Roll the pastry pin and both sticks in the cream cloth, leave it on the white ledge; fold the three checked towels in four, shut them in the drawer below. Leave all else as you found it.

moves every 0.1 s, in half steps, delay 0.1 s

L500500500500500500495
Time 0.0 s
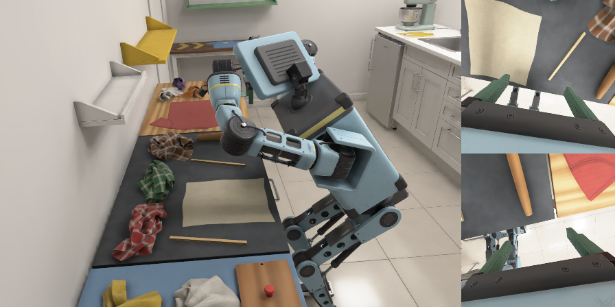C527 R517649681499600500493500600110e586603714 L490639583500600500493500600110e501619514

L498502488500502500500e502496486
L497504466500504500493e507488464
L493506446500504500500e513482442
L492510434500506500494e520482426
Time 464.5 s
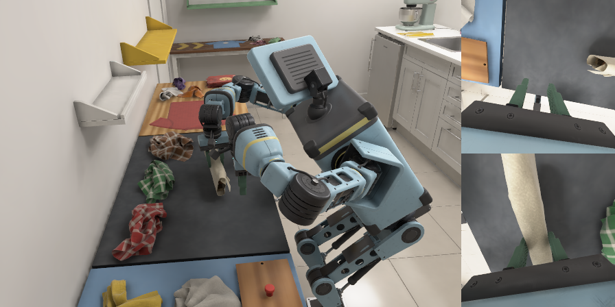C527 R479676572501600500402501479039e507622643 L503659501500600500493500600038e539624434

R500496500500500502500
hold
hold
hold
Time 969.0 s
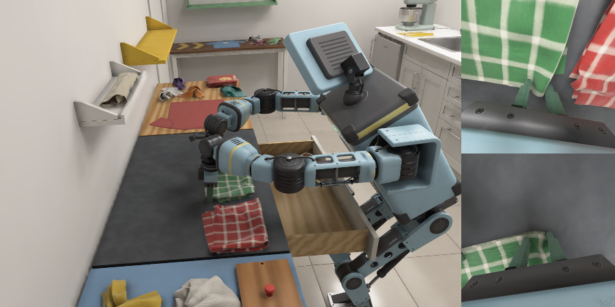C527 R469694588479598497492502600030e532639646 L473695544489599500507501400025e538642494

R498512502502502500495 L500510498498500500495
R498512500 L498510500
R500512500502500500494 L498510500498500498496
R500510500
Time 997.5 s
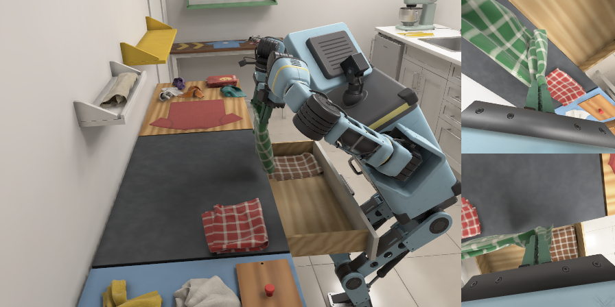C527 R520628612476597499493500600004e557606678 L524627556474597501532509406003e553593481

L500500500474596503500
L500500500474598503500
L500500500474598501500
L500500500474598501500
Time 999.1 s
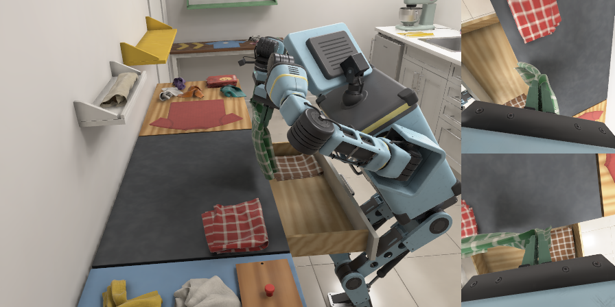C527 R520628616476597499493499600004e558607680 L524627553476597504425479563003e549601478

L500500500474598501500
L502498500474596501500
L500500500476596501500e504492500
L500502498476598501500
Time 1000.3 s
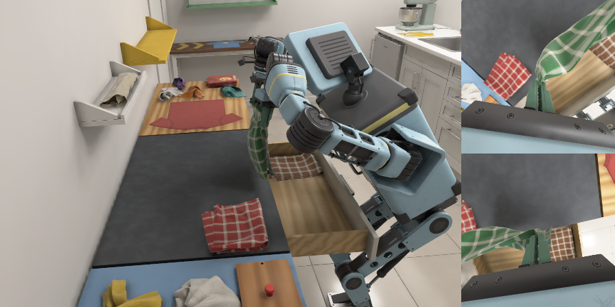C527 R520628617476597499493499600004e559608681 L525627551478597500583519552003e549600479

R500498504 L500498494496512502500
R500498502 L500498498
L500500500500500500500
hold
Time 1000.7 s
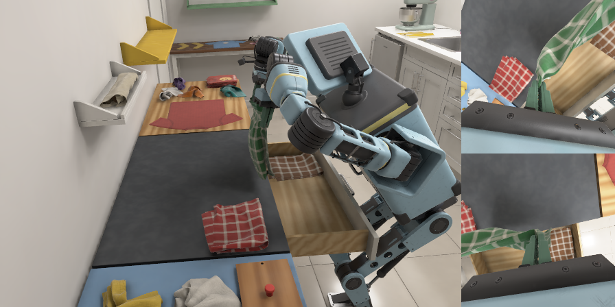C527 R520628618476597499493499600004e559608682 L525627551477597500586520548003e550600478

L500500500
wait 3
L500500500500502500500
hold
hold
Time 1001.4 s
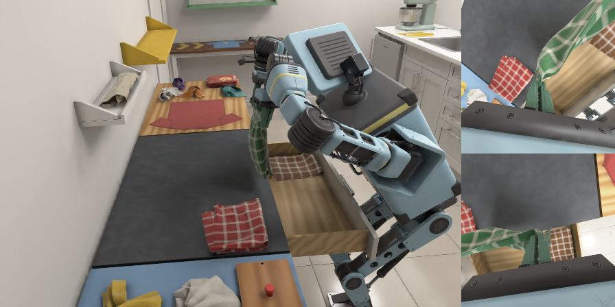C527 R520628618476597499493499600004e559608682 L525627551477597500586520547003e549600478

R504508506 L504508500500498500500
R508516512 L510516500
R512522516e517512522 L514522500498498500500
R512524518498500500500e521512525 L514526500
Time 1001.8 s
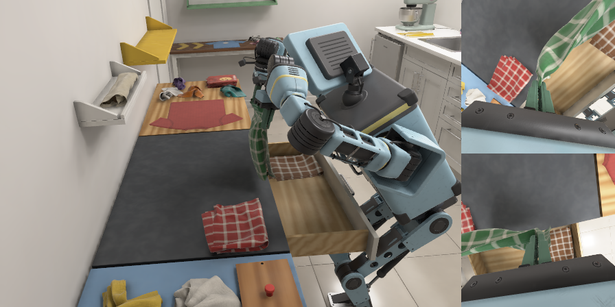C527 R521630619476597499493499600004e561610684 L526629551477597500585520548003e549601477

R512522516 L512524500498498502500
R510518512 L508518498
R504510508 L504510496
hold
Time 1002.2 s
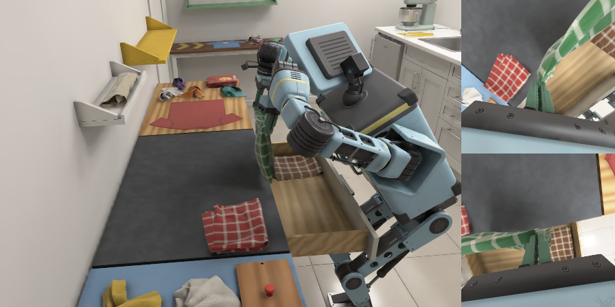C527 R523635622476597498493500600004e564612688 L528634551476597499584521549003e549602477

hold
hold
hold
hold
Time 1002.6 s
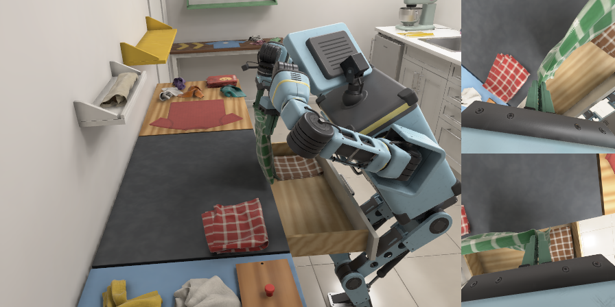C527 R523635622476597498493500600004e564612688 L528634551476597500584521549003e549602477

hold
hold
hold
hold
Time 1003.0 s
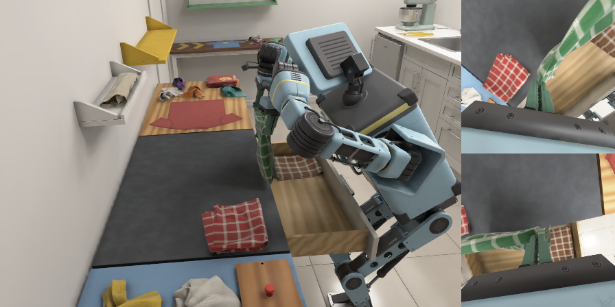C527 R523635622476597498493500600004e564612688 L528634551476597500584521549003e549602477

hold
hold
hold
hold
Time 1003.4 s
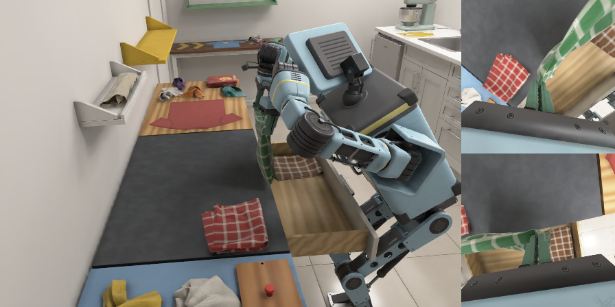C527 R523635622476597498493500600004e564612688 L528634551476597500584521549003e549602477

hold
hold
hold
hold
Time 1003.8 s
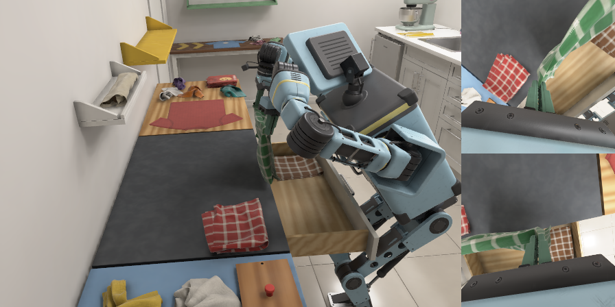C527 R523635622476597498493500600004e564612688 L528634551476597500584521549003e549602477

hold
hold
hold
R498508502 L498508498498498500500
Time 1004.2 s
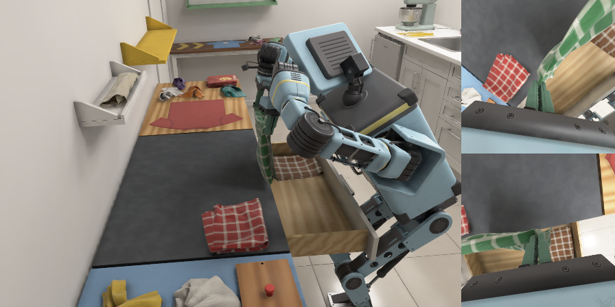C527 R523635622476597498493500600004e564612688 L528634551476597500584521549003e549602477

R494518500 L494516500498496500500
R490524498 L490524500498496500500
R488528498 L486528500498496500500
R486532496 L484532500498496500500
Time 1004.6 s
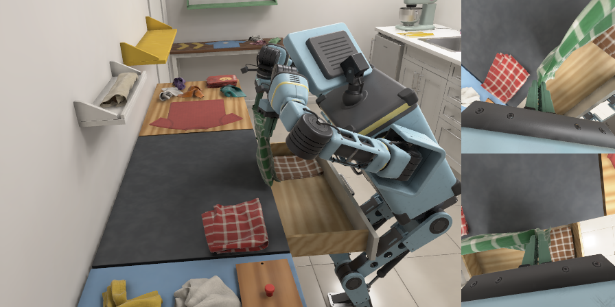C527 R522639622476597498493500600004e563614688 L527638551476597498583521551003e547605477

R484536498 L482534500
R480534498502500500500 L480534500500496500500
R478532497 L478532499502494500500
R474530497 L472530497502494500500
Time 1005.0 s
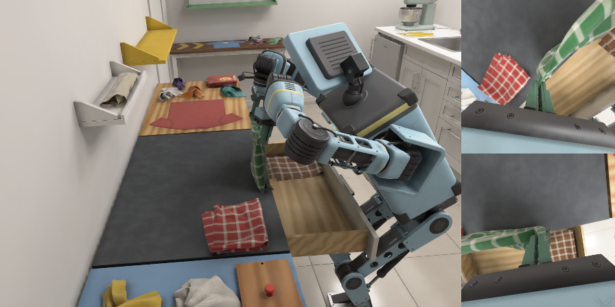C527 R517647621476597499493499600004e561617687 L522646551476597498581521555003e546609477

R468530497 L468530497502494500500
R462532497 L462532495500494500500
R456532499e486508490 L456534495500492500500
R454534499e486508490 L454532497502492502500
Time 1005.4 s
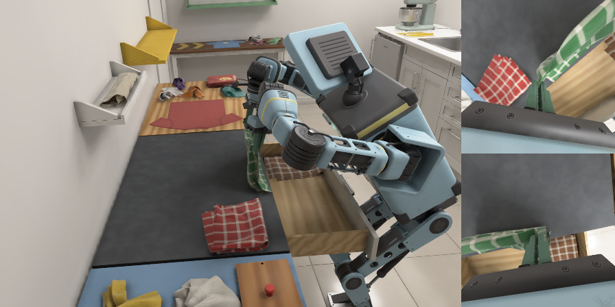C527 R510653620476597499493499600004e558620685 L515653551477597497579520558003e544614477

R452532497e482508486 L452532495502494502500
R450532497 L450532495502494500500
R450532497 L448532495502492500500
R450532497 L450532495500492502500
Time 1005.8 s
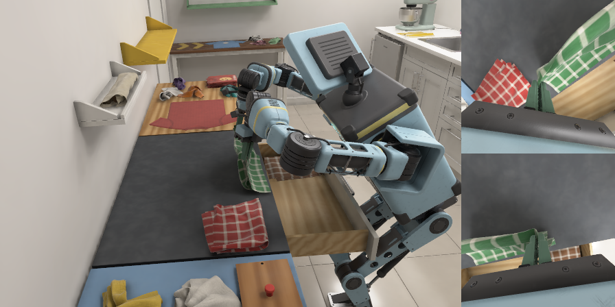C527 R499660619476597499493500600004e554622682 L504660550477597498575519563003e542619479

R452532497 L452530495500492502500
R454532497 L454530495502494500500
R456530499 L456530495502494502500
R458530499 L456530495502494502500
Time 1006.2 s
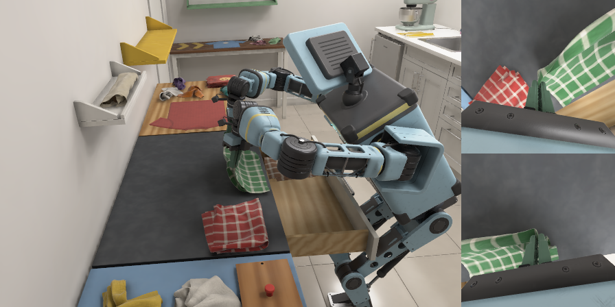C527 R488668619476597499493500600004e549626677 L492667549477597498572519567003e541623482

R456530499 L456530495500492500500
R456530497e481504476 L456530495500492500500
R456530497 L456532495502494502500
R458528499 L456530495502494502500
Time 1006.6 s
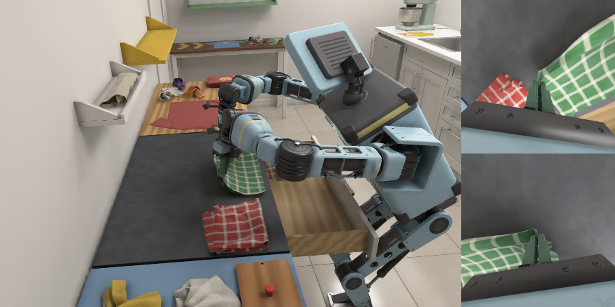C527 R479674618476597498493500600004e545627672 L484673549477597497569518570003e540627486

R460530499502500500500 L458530493500494500500
R460528499 L460528495500494500500
R464528499 L462528495502492502500
R468524499 L466526495502492502500
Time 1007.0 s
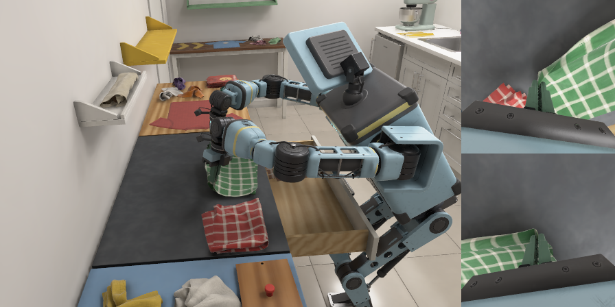C527 R470681617476597499493499600004e541631667 L475680548477597498566517573003e539631491

R470524499 L470524495500494502500
R474524499500500500500 L474524495500494500500
R476524499 L476524495
R478524501 L478524495500496500500
